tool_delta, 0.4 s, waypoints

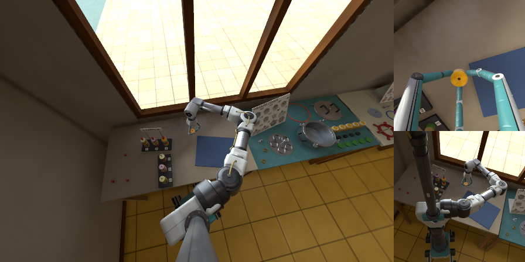R -40 993 538, 0 100 1, 63 0 -78, 38, tips 0 -26 199, 21 12 199, -22 13 199. Base. Camera 1095, 0 88 48, 100 0 0

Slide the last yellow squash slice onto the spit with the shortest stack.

R393510470500499500485t500510498i489494497m513491496 B500500500
